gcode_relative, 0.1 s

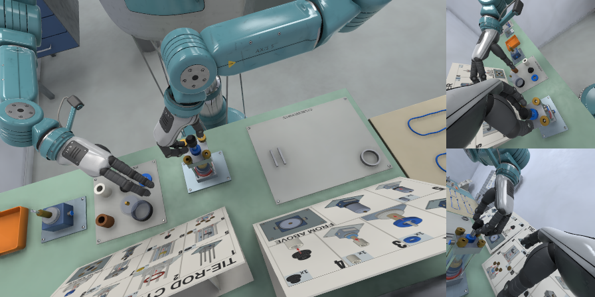R 524 -1 203, 4 47 -88, 44 78 44, 96, tips 15 -12 123, 21 106 124, 4 106 125. L 429 103 204, -18 22 -96, -60 74 29, 31, tips 15 -23 124, 24 -70 125, 7 -70 125. Base. Camera 658 256 669, -42 -15 -90, -14 99 -10

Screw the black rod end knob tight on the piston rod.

T2 G91 G1 X0.2 Y0.5 Z-0.2 A0.9 B1.0 C12.1 S31.5
